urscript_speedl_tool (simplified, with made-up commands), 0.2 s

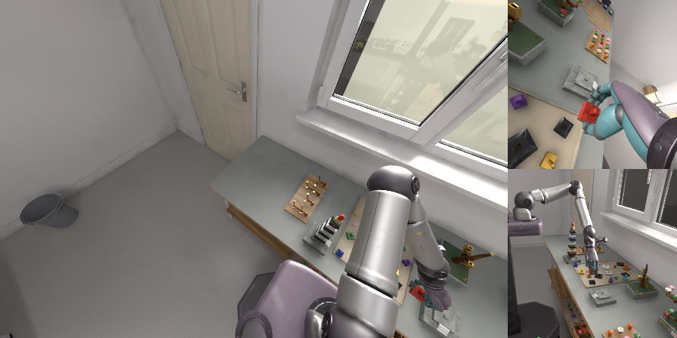R 648 818 10, -1 100 1, 68 2 -73, 37, tips 14 20 124, 24 72 125, 6 72 125, -10 43 56, -22 42 51. Base. Camera 933, 0 80 60, 100 0 0

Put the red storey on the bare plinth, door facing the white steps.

speedl(in_tool([0.016, 0.068, -0.006, 0.00, -0.01, 1.12]), a=5)
rq_move(197)
set_thumb([0.000, 0.000, 0.000])
set_index([0.000, 0.000, 0.000])
set_middle([0.000, 0.000, 0.000])
set_ring([0.000, 0.000, 0.000])
set_little([0.000, 0.000, 0.000])
set_base([0.000, 0.000, 0.00])
